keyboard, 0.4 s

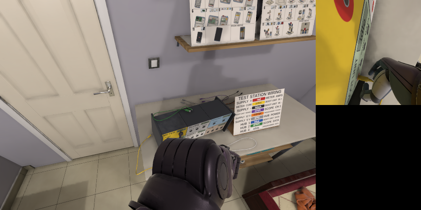R 51 803 390, -87 44 22, 45 90 -1, 13, tips 14 22 91, 14 58 92, 6 37 59, -9 34 52, -18 33 46. Base. Head -65 44. Camera 1645, 0 70 71, 100 0 0

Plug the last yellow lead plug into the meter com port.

> d51 r16 s57 x2 thumb 0 1 0 middle -1 0 1 ring 0 0 1 little 0 0 1
